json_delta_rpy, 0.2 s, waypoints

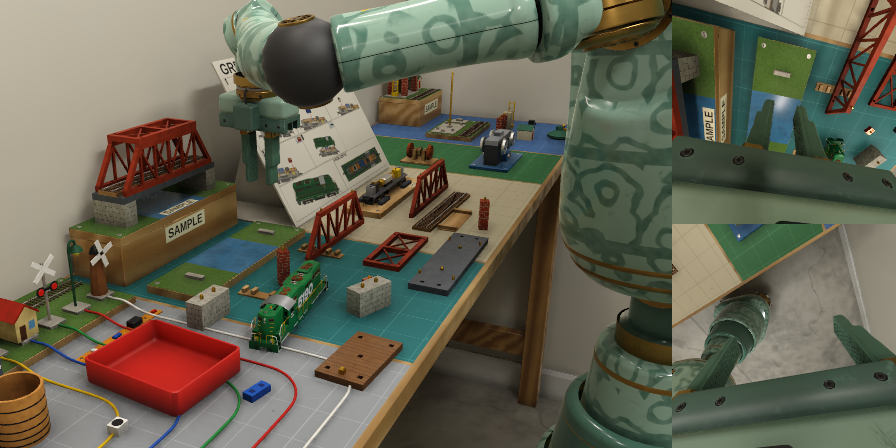R 296 -415 292, 0 0 -100, 0 -100 0, 110. L 523 289 116, 1 -2 -100, -97 -25 -1, 24. Base. Camera -243 1011 421, 61 -71 -34, -76 -65 0

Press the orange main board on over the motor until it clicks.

{"right": {"position": {"x": -0.1, "y": 0.0, "z": 0.0}, "rotation": {"roll": -0.1, "pitch": 0.0, "yaw": 0.0}}, "left": {"position": {"x": -10.7, "y": 57.4, "z": 0.0}, "rotation": {"roll": 0.6, "pitch": 0.0, "yaw": 0.0}}}
